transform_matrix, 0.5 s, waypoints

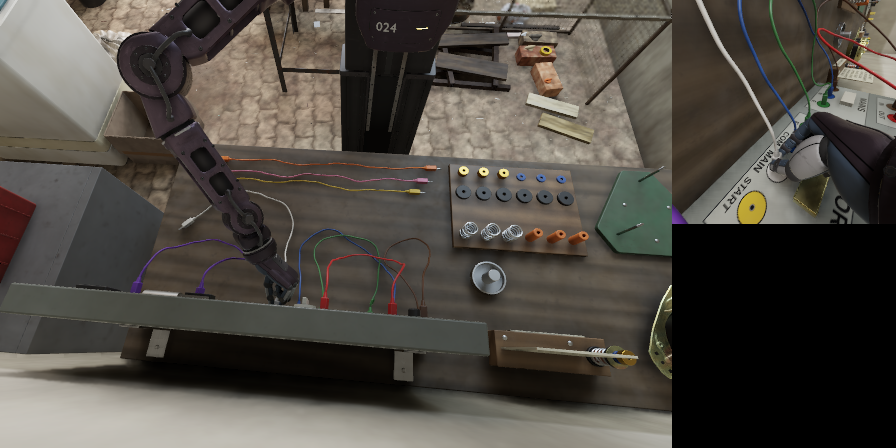R 579 -214 67, 77 -21 -61, 6 96 -25, 0, tips 14 31 105, 14 49 106, 5 38 53, -8 36 47, -19 35 43. Base. Camera 651 -64 739, -36 -6 -93, -9 100 -3
matrix: -0.640 0.063 0.766 0.579 -0.157 0.965 -0.210 -0.214 -0.752 -0.255 -0.608 0.067; gripper: 0.000; thumb: 0.014 0.031 0.105; index: 0.014 0.049 0.106; middle: 0.005 0.038 0.053; ring: -0.008 0.036 0.047; little: -0.019 0.035 0.043
base: 0.000 0.000 0.000

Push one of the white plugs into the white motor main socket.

matrix: -0.652 0.041 0.757 0.573 -0.164 0.967 -0.194 -0.215 -0.740 -0.251 -0.624 0.066; gripper: 0.009; thumb: 0.014 0.024 0.104; index: 0.013 0.056 0.106; middle: 0.005 0.038 0.054; ring: -0.008 0.037 0.047; little: -0.019 0.035 0.044
